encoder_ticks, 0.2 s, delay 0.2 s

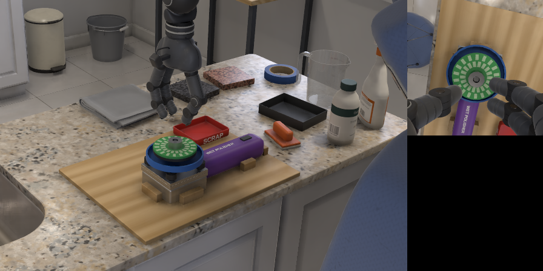R joints 134 19 -110 107 -72 38 170, 661 16 1124, 0 1 -100, 99 12 0, 34, tips 0 -29 176, 15 28 178, -15 28 178. Torso joints 565. Base. Camera -369 880 1784, 65 -60 -47, -66 -75 4
3576,2261,793,3270,1227,2482,3986,34,0,-29,176,15,28,178,-15,28,178,565,0,0,2048

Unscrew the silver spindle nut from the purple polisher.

3567,2262,793,3275,1230,2471,3991,35,0,-29,176,15,28,178,-15,28,178,565,0,0,2048
